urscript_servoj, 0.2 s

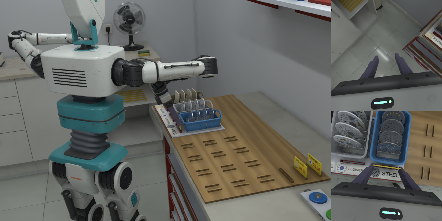R joints 86 51 -108 133 -122 92 137, 369 -258 887, 23 -29 -93, -78 -62 0, 89. L joints 125 64 -121 120 -97 69 56, 489 290 1040, 42 0 -91, 0 -100 0, 60. Torso joints 400. Base. Camera -1221 -1027 1665, 82 43 -38, 44 -90 -7
servoj([1.5064, 0.8858, -1.8924, 2.3134, -2.1246, 1.6092, 2.3977]) # right
rq_move(78) # right
servoj([2.1812, 1.1194, -2.1081, 2.1009, -1.6981, 1.2048, 0.9850]) # left
rq_move(135) # left
set_torso([0.400])
set_base([0.000, 0.000, 0.0000])

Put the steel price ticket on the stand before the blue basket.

servoj([1.4924, 0.8848, -1.9005, 2.3078, -2.1427, 1.6014, 2.4006]) # right
rq_move(104) # right
set_base([0.000, 0.000, -0.0001])
